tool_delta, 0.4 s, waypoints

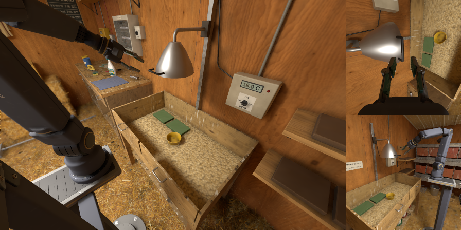R -159 150 594, 69 57 44, -43 82 -38, 36. Camera 814, 0 59 81, 100 0 0

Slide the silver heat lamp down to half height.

R499500488500500500500
